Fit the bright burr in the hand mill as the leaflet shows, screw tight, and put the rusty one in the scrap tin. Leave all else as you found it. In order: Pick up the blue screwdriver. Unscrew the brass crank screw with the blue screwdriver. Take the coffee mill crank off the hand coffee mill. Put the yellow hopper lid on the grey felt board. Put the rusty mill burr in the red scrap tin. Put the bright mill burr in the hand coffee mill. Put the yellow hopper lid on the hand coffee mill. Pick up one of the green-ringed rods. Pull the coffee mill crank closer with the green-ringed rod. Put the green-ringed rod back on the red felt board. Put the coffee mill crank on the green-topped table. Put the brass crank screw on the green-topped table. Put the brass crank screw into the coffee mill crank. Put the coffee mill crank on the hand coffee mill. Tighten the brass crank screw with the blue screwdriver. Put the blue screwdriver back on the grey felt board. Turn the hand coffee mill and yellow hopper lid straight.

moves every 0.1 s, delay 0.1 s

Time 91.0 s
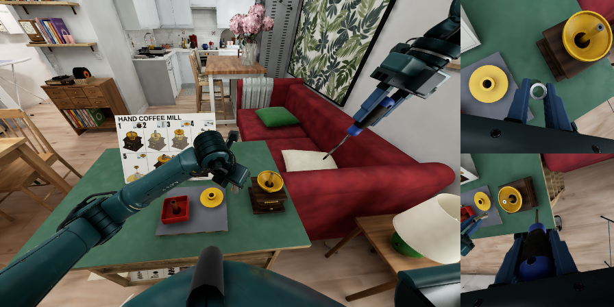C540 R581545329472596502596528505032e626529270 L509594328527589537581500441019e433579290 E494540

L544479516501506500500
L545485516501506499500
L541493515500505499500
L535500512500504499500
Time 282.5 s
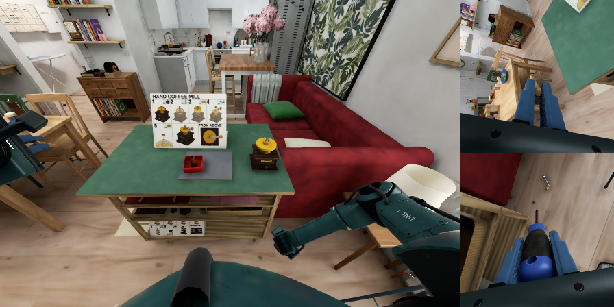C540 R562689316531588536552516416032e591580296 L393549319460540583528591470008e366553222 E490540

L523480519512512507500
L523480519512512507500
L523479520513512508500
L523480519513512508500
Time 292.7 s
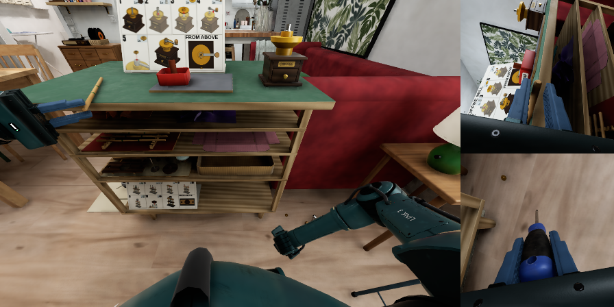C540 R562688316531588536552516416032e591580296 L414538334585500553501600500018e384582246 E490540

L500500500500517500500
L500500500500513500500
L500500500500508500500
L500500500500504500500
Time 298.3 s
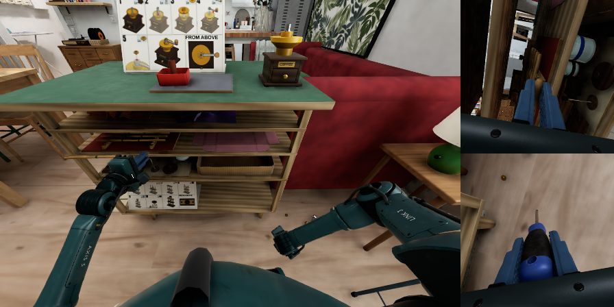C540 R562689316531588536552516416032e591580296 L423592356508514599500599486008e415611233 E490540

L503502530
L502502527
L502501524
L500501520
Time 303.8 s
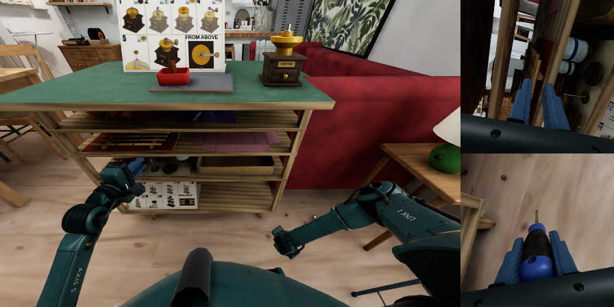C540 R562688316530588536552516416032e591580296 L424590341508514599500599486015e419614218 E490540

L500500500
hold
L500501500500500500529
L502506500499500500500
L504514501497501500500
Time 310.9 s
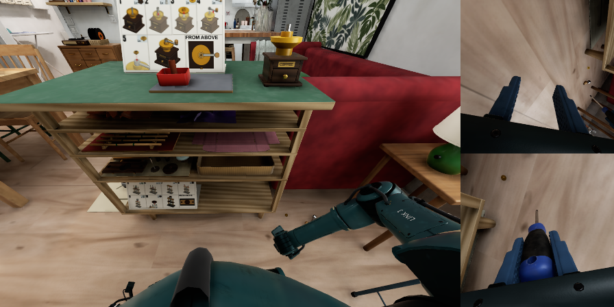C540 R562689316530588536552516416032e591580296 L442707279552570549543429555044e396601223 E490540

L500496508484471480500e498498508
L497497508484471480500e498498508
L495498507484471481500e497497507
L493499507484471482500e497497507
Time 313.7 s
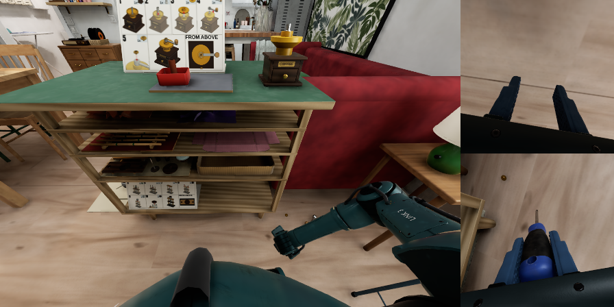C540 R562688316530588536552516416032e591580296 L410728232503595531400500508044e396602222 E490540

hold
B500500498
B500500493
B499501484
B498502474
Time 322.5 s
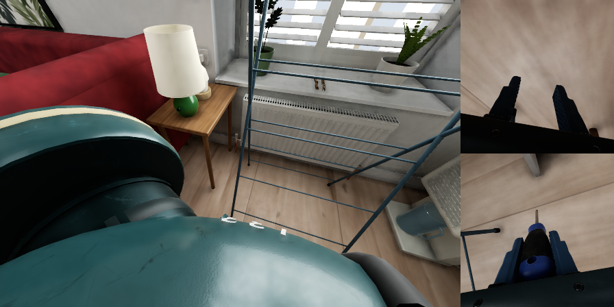C548 R610685233547588498466516407032e611576200 L451725302526595517445500584044e433598308 E542548

B500537494
B500537494
B500536494
B499535494
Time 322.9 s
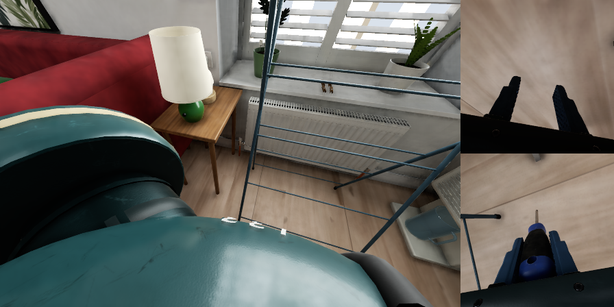C548 R610685233547588498466516407032e611576200 L451724302526595517445500584044e433598308 E542548

B499533495
B500530496
B500526496
B500521496
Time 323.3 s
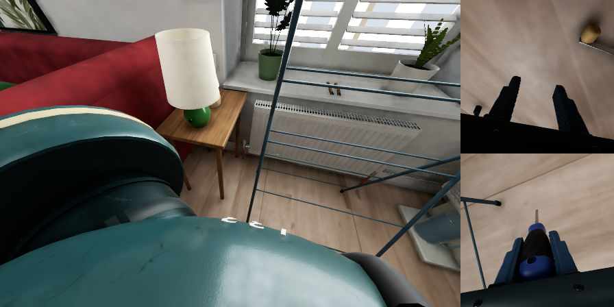C548 R610685233547588498466516407032e612576199 L451725302526595517445500584044e434598307 E542548

B500516497
B500511498
hold
hold
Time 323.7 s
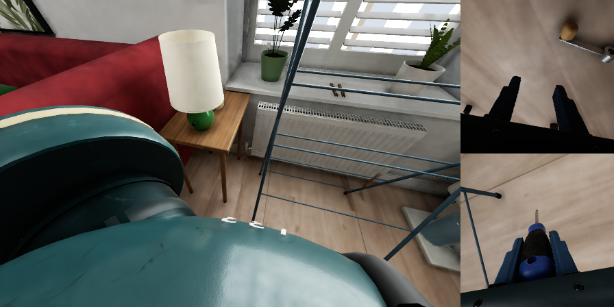C548 R610685233547588498466516407032e612576199 L451725302526595517445500584044e434598306 E542548

hold
hold
hold
L497500500
L494499499500500500503
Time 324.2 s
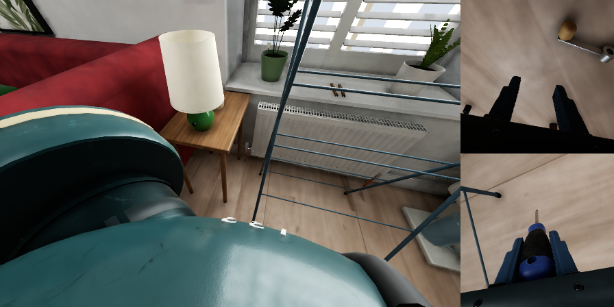C548 R610685233547588498466516407032e612576199 L451724302526595517445500584044e434598306 E542548

L487498498
L483498497
L478498497
L477498497
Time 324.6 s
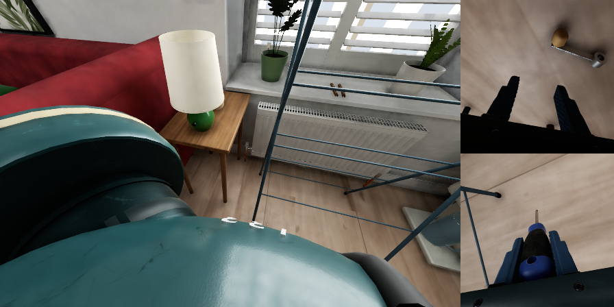C548 R610685233547588498466516407032e612576199 L445724301526595517445500584047e431598305 E542548

L477498497
L480498498
L485498498
L491499499
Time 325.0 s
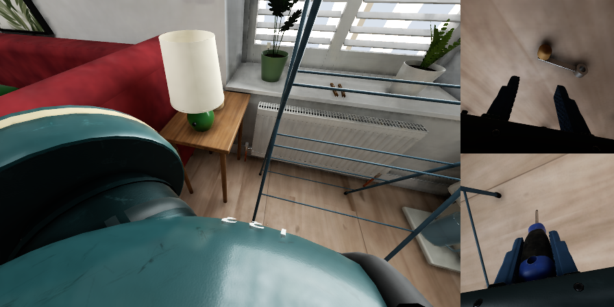C548 R610685233547588498466516407032e612576199 L436723300526595517445500584047e428597304 E542548

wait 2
L500500500
hold
R500500500
R500505500e500505500 L500505500e502506501
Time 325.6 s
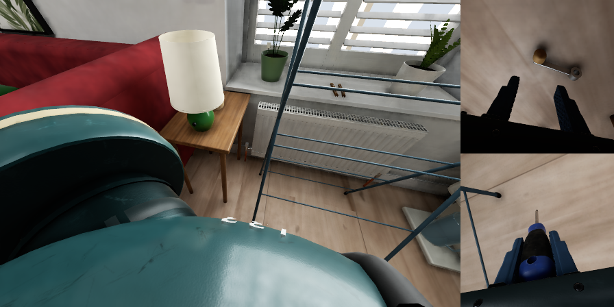C548 R610685233547588498466516407032e612576199 L434723300526595517445500584047e428597303 E542548

R500513500e500513500 L500513500e502514501
R499521500e499521500 L501521499e502521499
R500524500e499523501 L500525500e502524496
R500524500e499523501 L500524500e502524496
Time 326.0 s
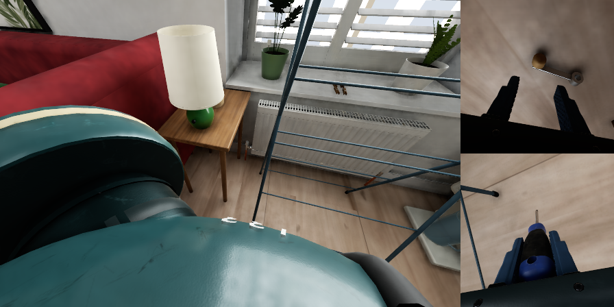C548 R610686233547588498466516407032e612578199 L435723299526595517445500584047e429599303 E542548

R500519500e501519500 L499519501e499519501
R500510500e503513498 L499511500e496512506
hold
hold
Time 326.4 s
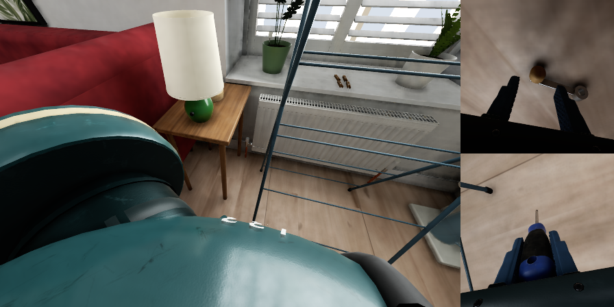C548 R610685233547588498466516407032e613576198 L434722299526595517445500584047e428597304 E542548

hold
hold
L500501500500500500494
L501502500500501500500
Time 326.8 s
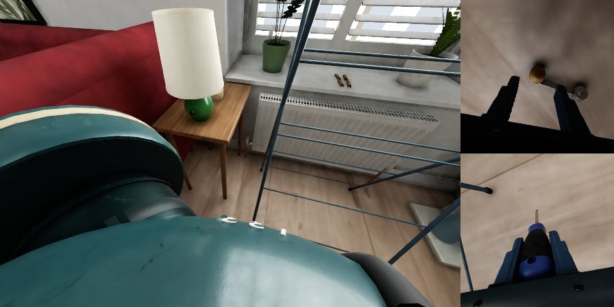C548 R610685233547588498466516407032e613576199 L434723300526595517445500584047e428597304 E542548

L501504500500503500500
L502505500500505500500
L501506500500504500500
L500506500500503500500
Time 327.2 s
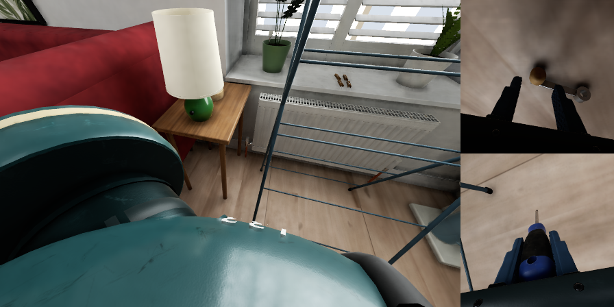C548 R610685233547588498466516407032e613576199 L435724300527595516449500586041e430599302 E542548

L500506499500503500500
L501506500500504500500
L501506500500503500500
L500506499500502500500
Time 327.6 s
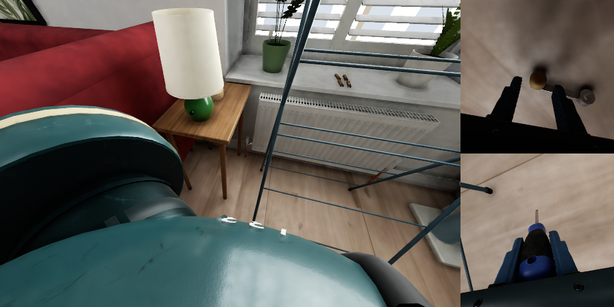C548 R610685233547588498466516407032e613576199 L435727300528595514454500589041e432601300 E542548

L499506499
L500506500
L500506501
L500506500
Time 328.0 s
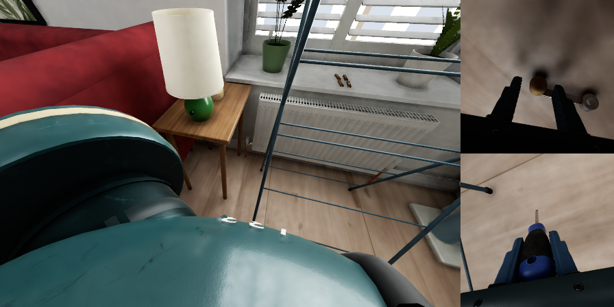C548 R610685233547588498466516407032e613576199 L435729300528595514455500589041e434604296 E542548

L500506500
L500505500
L500504500
hold
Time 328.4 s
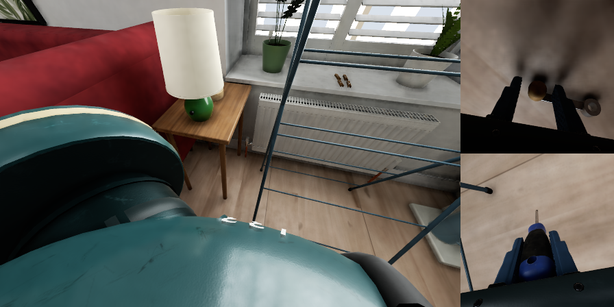C548 R610685233547588498466516407032e613576199 L435731300528595514454500589041e437606292 E542548

hold
L500501500
hold
hold
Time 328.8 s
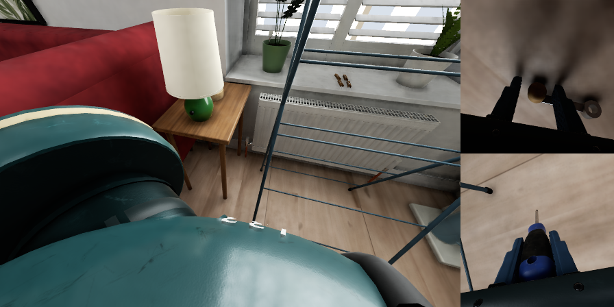C548 R610685233547588498466516407032e613576199 L435732300528595514454500589041e437607291 E542548

L500500501500500501460
L500500500500500501460
L500499500500500500464
hold
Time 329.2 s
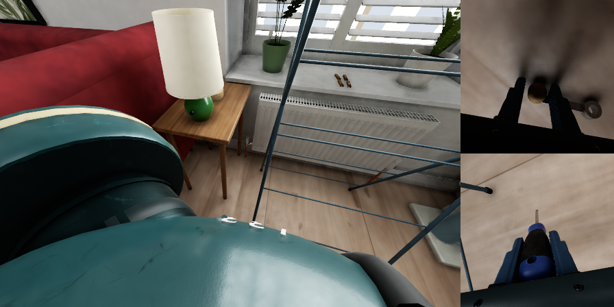C548 R610685233547588498466516407032e613576199 L435732300527595514454500589024e437606291 E542548

hold
hold
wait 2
L500498500
L500494500
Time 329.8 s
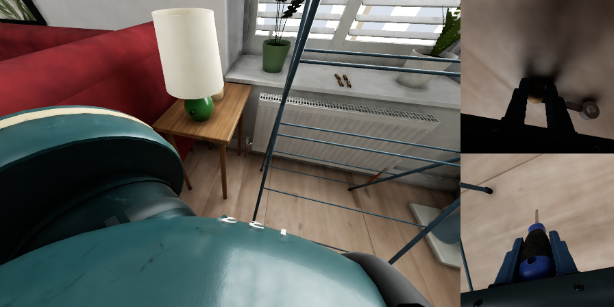C548 R610685233547588498466516407032e613576199 L435732299527595514454500589022e436606292 E542548

L500487501
L500481501
L500476500
L501475500
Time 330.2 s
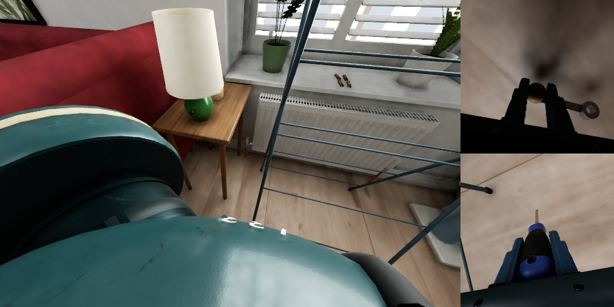C548 R610685233547588498466516407032e613576199 L435726300527595514454500589022e429598302 E542548

L501476500e486479521
L501478500
L501484500
L500490500
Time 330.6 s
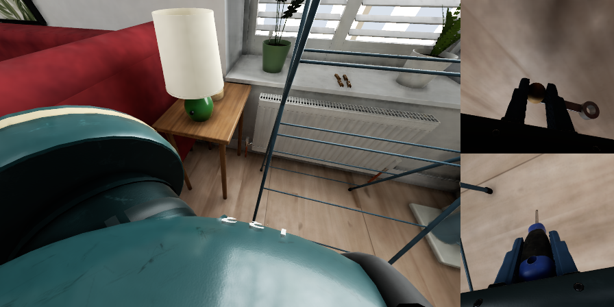C548 R610685233547588498466516407032e613576199 L435716299527595514454500589022e424590310 E542548

hold
hold
L500500500
hold
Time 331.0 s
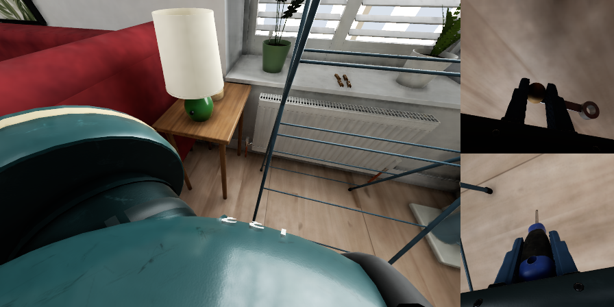C548 R610685233547588498466516407032e613576199 L435714299527595514454500589022e423589310 E542548

hold
L502501501
L504502501
L508505502
L511507502
L515509502
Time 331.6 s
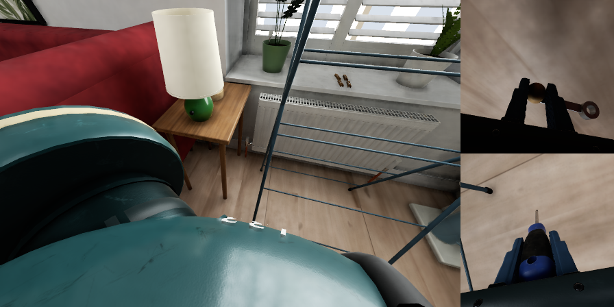C548 R610685233547588498466516407032e613576199 L438716300527595514454500589022e425591310 E542548

L516509502
L517510503
L517510503
L515509504501500500500
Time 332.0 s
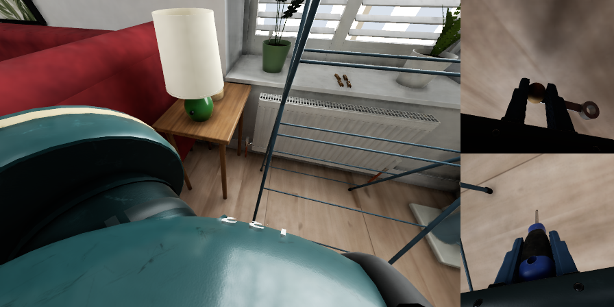C548 R610685233547588498466516407032e613576199 L444720301527595514454500589022e429595308 E542548

L512507503
L510505501
L506504501
hold
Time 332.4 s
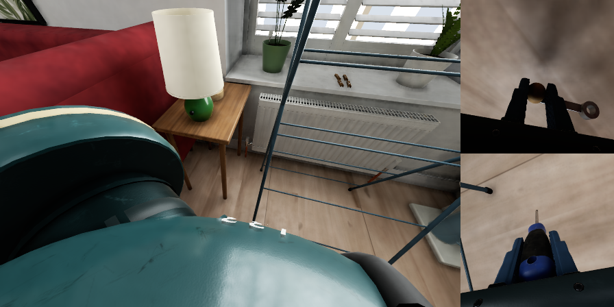C548 R610685233547588498466516407032e613576199 L449723302527595515454500589022e432597307 E542548

hold
hold
B500498500
B500495501
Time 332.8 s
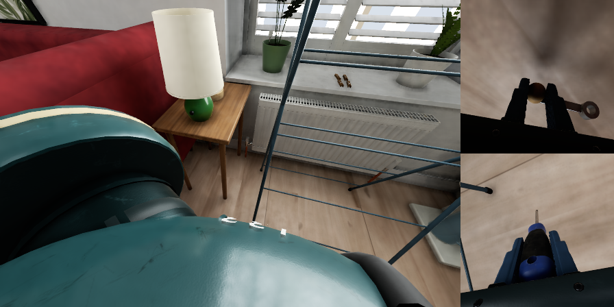C548 R610685233547588498466516407032e613576199 L450723302527595514454500589022e432597307 E542548

B500490501
B500484502
B501478502
B501474503
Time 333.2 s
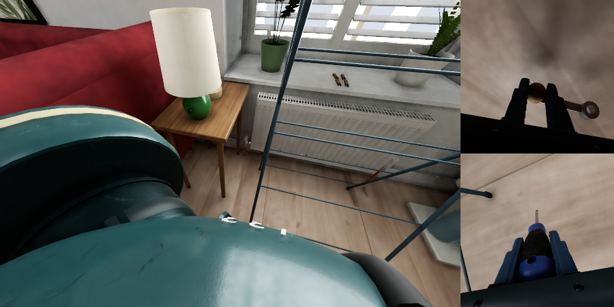C548 R610685233547588498466516407032e613576199 L450723302527595514454500589022e432597307 E542548

B501470503
R500500500 B501467504
B501465504
B501464504
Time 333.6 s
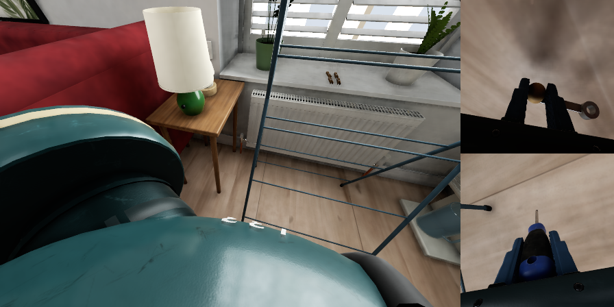C548 R610685233547588498466516407032e613576199 L450723302527595514454500589022e432597307 E542548

B501463504
B501463504
B501464504
B501466504
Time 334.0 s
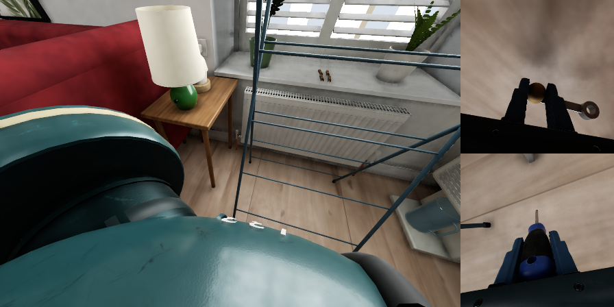C548 R610685233547588498466516407032e613576199 L450723302527595515454500589022e432597307 E542548

B501469503
B501473503
B500477502
B500482502
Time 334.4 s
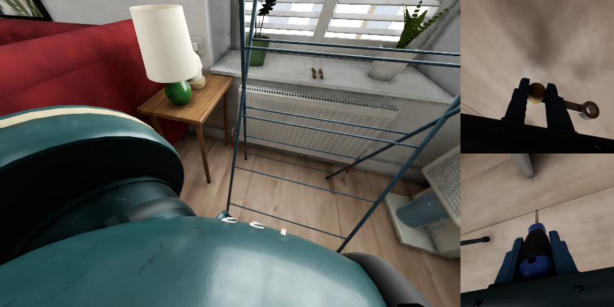C548 R610685233547588498466516407032e612576199 L450723302527595515454500589022e432597307 E542548

B500487501
B501492501
B499496503
B495497511
